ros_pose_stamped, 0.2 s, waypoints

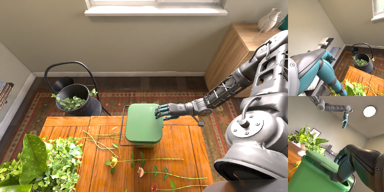R 288 -353 221, 56 45 -70, 57 41 72, 39, tips 15 20 124, 21 74 125, 4 74 125, -12 75 122. L 636 -12 664, 0 0 -100, -100 0 0, 96, tips 15 12 123, 21 -106 124, 4 -106 125, -13 -107 122. Base. Camera 199 -58 889, 30 -45 -84, -83 -55 0
right_pose: {position: {x: 0.2884, y: -0.3531, z: 0.2205}, orientation: {x: 0.413, y: 0.824, z: 0.353, w: 0.162}}
right_gripper: {position: 0.0392}
right_thumb: {thumb_x: 0.0150, thumb_y: 0.0197, thumb_z: 0.1244}
right_index: {index_x: 0.0208, index_y: 0.0736, index_z: 0.1251}
right_middle: {middle_x: 0.0041, middle_y: 0.0742, middle_z: 0.1254}
right_ring: {ring_x: -0.0120, ring_y: 0.0747, ring_z: 0.1216}
left_pose: {position: {x: 0.6363, y: -0.0115, z: 0.6640}, orientation: {x: 0.708, y: -0.707, z: 0.000, w: 0.000}}
left_gripper: {position: 0.0960}
left_thumb: {thumb_x: 0.0151, thumb_y: 0.0120, thumb_z: 0.1231}
left_index: {index_x: 0.0211, index_y: -0.1056, index_z: 0.1242}
left_middle: {middle_x: 0.0040, middle_y: -0.1062, middle_z: 0.1253}
left_ring: {ring_x: -0.0126, ring_y: -0.1069, ring_z: 0.1215}
base: {forward: 0.0000, left: 0.0000, turn_left: 0.000}

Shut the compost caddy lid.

right_pose: {position: {x: 0.2738, y: -0.3618, z: 0.2075}, orientation: {x: 0.410, y: 0.826, z: 0.350, w: 0.166}}
right_gripper: {position: 0.0391}
right_thumb: {thumb_x: 0.0153, thumb_y: 0.0198, thumb_z: 0.1248}
right_index: {index_x: 0.0207, index_y: 0.0738, index_z: 0.1251}
right_middle: {middle_x: 0.0041, middle_y: 0.0744, middle_z: 0.1250}
right_ring: {ring_x: -0.0121, ring_y: 0.0747, ring_z: 0.1216}
left_pose: {position: {x: 0.6363, y: -0.0116, z: 0.6640}, orientation: {x: 0.708, y: -0.707, z: 0.000, w: 0.000}}
